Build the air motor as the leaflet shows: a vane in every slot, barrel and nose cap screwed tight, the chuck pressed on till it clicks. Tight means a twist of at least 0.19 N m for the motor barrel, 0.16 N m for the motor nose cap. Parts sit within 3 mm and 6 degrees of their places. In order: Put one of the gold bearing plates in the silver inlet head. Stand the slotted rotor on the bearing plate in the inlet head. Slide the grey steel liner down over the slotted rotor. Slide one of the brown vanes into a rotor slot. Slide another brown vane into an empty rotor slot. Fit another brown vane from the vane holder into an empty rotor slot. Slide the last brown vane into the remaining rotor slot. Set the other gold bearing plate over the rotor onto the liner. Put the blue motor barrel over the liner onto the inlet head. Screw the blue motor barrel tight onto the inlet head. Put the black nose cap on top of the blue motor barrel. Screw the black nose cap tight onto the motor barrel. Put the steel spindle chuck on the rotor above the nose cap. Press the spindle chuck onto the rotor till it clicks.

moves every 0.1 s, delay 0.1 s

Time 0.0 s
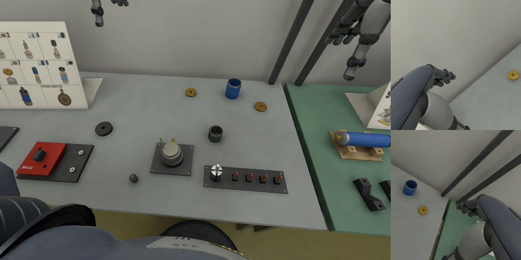C555 R569544325500600500521500598096t515488623i521606624m504606625r487607622l472604602e627525260 L451541367500600500479500402096t515512623i521394624m504394625r487393622l472396602e389537308 E512555

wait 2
Li501500500r500511501l500502501
Li502500500m501500500r500542494l502524507
Li502500500m502500500r502564467l506554496
Lr503552448l507562468
Lr502524453l504538454
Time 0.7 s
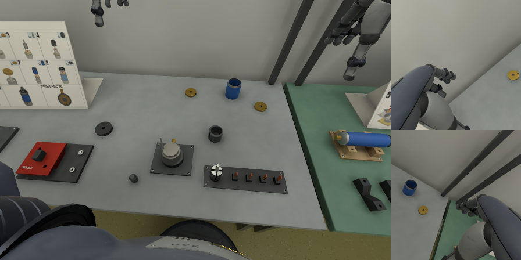C555 R569544325500600500521500598096t515488623i521606624m504606625r487607622l472604602e627525260 L451541367500600500479500402096t515512623i523395624m505394625r488449604l476436606e389537308 E512555

Li501500500l502512463
Ll500499483
Lt500499500i500502501m500501500r500500497l501500495
R503502499 L502503501t500491501i500512501m500509500l500500498
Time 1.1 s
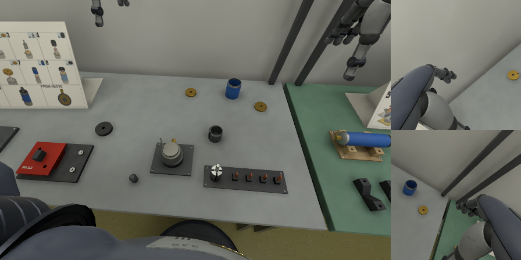C555 R569544325500600500521500598096t515488623i521606624m504606625r487607622l472604602e627525260 L451541367500600500479500402096t515512623i524395624m506394625r490460567l478461561e389537308 E512555

R507506496 L506509503t500489501i500515501m500512500
R515513493 L513520507t500485501m500512500
R524520489 L521531511500501500500t500488500i500508499m500512500
R532527485 L528541514t500494500i500504500m500505500
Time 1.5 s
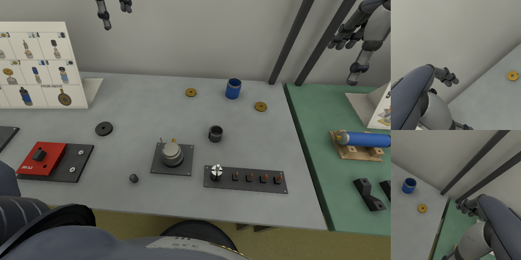C555 R573548323500600500521500598096t515488623i521606624m504606625r487607622l472604602e631530254 L455547369500600500478500402075t515498624i524410625m506407625r490460566l478461560e391540310 E512555

R538533483 L533547516t500496500i500503500m500505500
R541536481 L534550517500501500500t500495500i500502500m500501500l501500499
R541536480 L534551518t500499500i500501500m500502500e518517515
R538532481 L533551518501501500500
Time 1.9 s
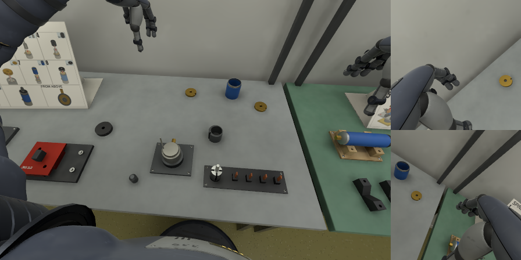C555 R589562315500600500521500598096t515488623i521606624m504606625r487607622l472604602e637541233 L468567376500600499477499403064t515492624i524414625m506412625r490460566l479461560e397548316 E512555

R533528484 L533551518
R525522488 L533552518
R516514493 L533552519500501499500
R508507497 L531548518e527517512
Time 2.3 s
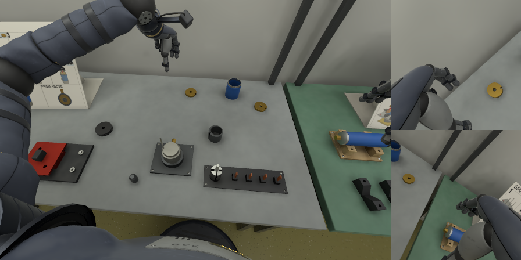C555 R602573309500600500521500598096t515488623i521606624m504606625r487607622l472604602e638546218 L483589384500600500476499403064t515493624i524414625m506413625r490460566l479461559e409557323 E512555

L528543516501501500500
R500500499 L521532512
L514522508
L507511504
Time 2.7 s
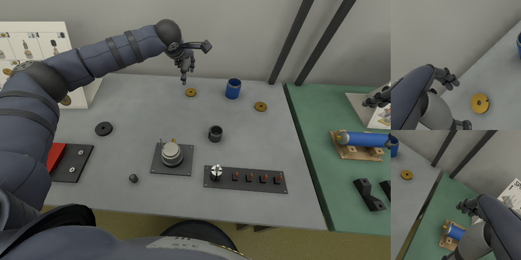C555 R603574309500600500521500598096t515488623i521606624m504606625r487607622l472604602e638546217 L494606390499600500474499403064t515493624i524414625m506413625r490460566l479461559e418562326 E512555

hold
hold
hold
hold
